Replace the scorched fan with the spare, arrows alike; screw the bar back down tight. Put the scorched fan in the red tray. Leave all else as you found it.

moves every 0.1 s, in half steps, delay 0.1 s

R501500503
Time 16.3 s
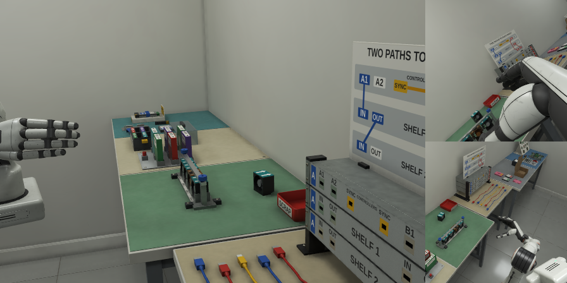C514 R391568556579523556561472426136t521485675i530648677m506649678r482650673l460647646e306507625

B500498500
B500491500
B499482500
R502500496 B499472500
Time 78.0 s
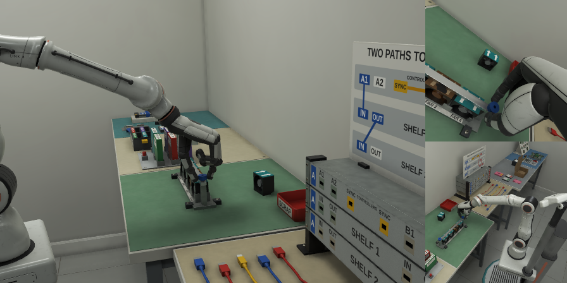C514 R487605565504600501597496524010t521544677i522587678m509562606r486557594l470556584e360507526

Rt501512497i501491497m500499495r500500496
Rm500500495r500500496l501501496
Rm500500495r500500496l501501496
Rm500500496r500501496
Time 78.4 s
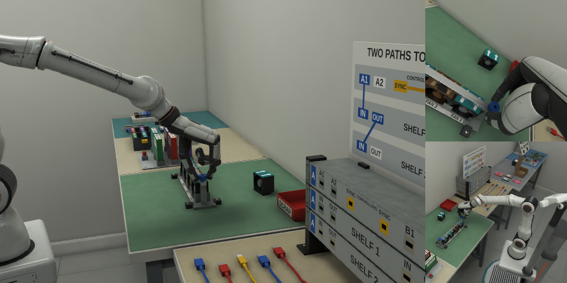C514 R486605565504600501597496524008t521545677i522587678m509562599r486557588l470557579e360507526

Rm500500496r500501496l500501497
Rm500500496r500501496l500501497
Rm500500496r500501496l500501497
Rm500500496r499501497l500501497
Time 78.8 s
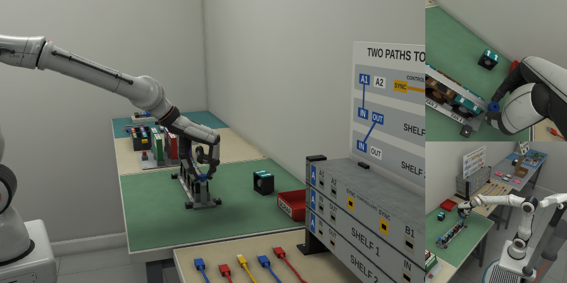C514 R486605565504600501597496524008t521545677i522587678m509562594r486558583l470558575e360507526

hold
Rm500501497r499502498
hold
hold
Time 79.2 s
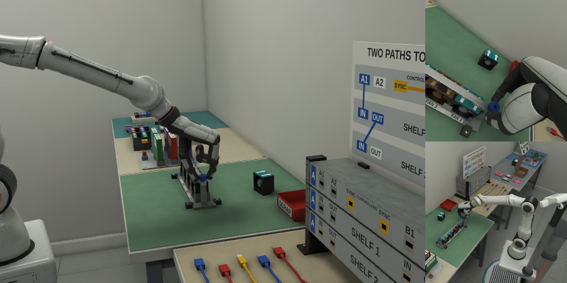C514 R486605565504600501597496524008t521545677i522587678m509563590r486559580l469559573e360507526

Rm500501499r500502499
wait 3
Rt501508498i501492498m500500501r500500501l500500501
Rt500498500i500502500m500500503r500499502l500499502
Rt500495500i500505500m500499504r500499503l501499503
Rm500499504r500499503l501499503
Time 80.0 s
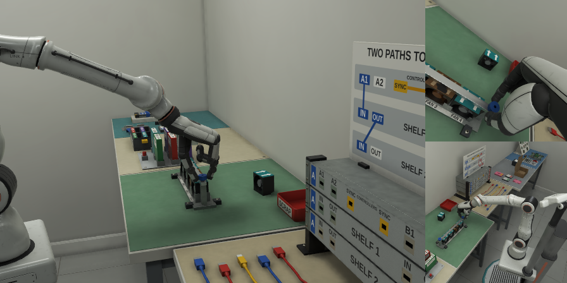C514 R486605565504600501597496524013t521543677i522590678m509563591r486560582l469558574e360507526

Rm500500503r500500503
Rm500500503l501500502
Rr500500502
Rt500504499i500496499m500500502l500500502
Rt501510498i501490498r500499502
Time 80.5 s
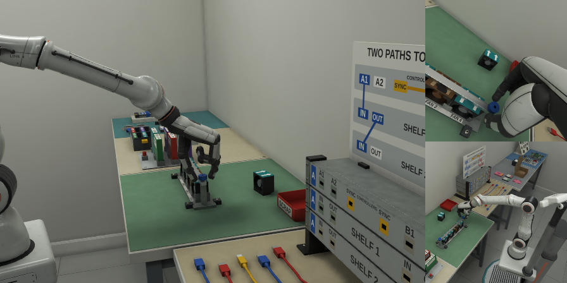C514 R486605565504600501597496524016t521541677i522592678m509563595r486560585l470558577e360507526

Rt501514498i501486498m500500502
Rt498513498i502487498l501500501
hold
Rt497513497i504488496
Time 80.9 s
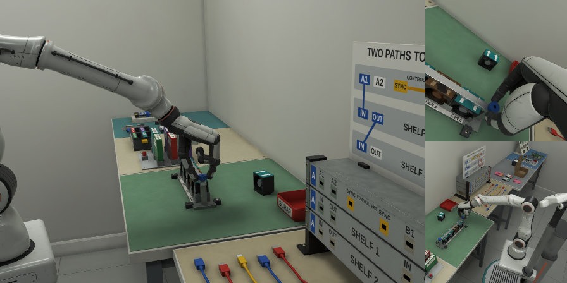C514 R486605565504600501597496524008t521545677i523587678m510563597r486559587l469558579e360507526

Rt496513497i505488496r500500501
Rt495514497i505487496
Rt496516497i505487496
Rt498516498i504486497m500500501
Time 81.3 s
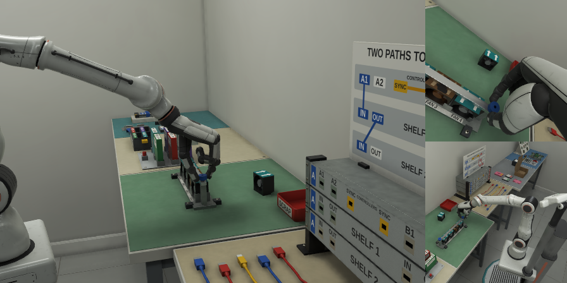C514 R486605565504600501597496524006t513546677i529585678m509563597r486559588l470558579e360507526

Rt500517498i503486497
Rt501516498i501487497
Rt497504499i503499500
Rt496501499i504502500l500500501
